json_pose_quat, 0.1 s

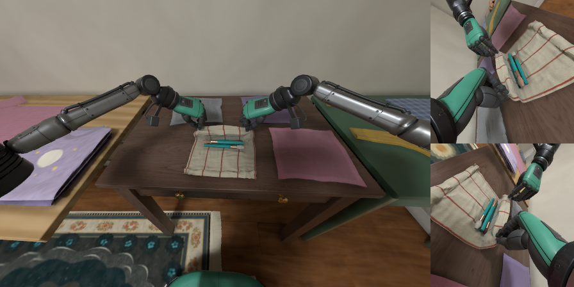R 612 -114 847, 32 3 -95, 8 99 6, 0, tips 14 41 125, 22 51 126, 3 51 126, -12 47 122, -28 49 110. L 618 81 849, 32 -4 -95, -6 100 -6, 0, tips 15 -40 125, 22 -51 126, 3 -49 126, -12 -47 122, -28 -49 109. Base. Head 3 32. Camera 182 -19 1196, 70 6 -71, 5 -100 -3
{"right": {"position": [0.612, -0.114, 0.847], "rotation": [0.160, 0.045, 0.986, 0.022], "gripper": 0.000, "thumb": [0.014, 0.041, 0.125], "index": [0.022, 0.051, 0.126], "middle": [0.003, 0.051, 0.126], "ring": [-0.012, 0.047, 0.122], "little": [-0.028, 0.049, 0.110]}, "left": {"position": [0.618, 0.081, 0.849], "rotation": [0.163, -0.036, 0.986, -0.026], "gripper": 0.000, "thumb": [0.015, -0.040, 0.125], "index": [0.022, -0.051, 0.126], "middle": [0.003, -0.049, 0.126], "ring": [-0.012, -0.047, 0.122], "little": [-0.028, -0.049, 0.109]}, "base": [0.000, 0.000, 0.000], "head": [0.052, 0.557]}

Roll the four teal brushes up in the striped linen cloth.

{"right": {"position": [0.595, -0.116, 0.845], "rotation": [0.158, 0.046, 0.986, 0.021], "thumb": [0.016, 0.056, 0.120], "index": [0.020, 0.042, 0.123], "middle": [0.004, 0.047, 0.124]}, "left": {"position": [0.601, 0.082, 0.847], "rotation": [0.161, -0.035, 0.986, -0.025], "thumb": [0.016, -0.053, 0.120], "index": [0.020, -0.043, 0.123], "middle": [0.004, -0.044, 0.124], "ring": [-0.012, -0.048, 0.122]}}
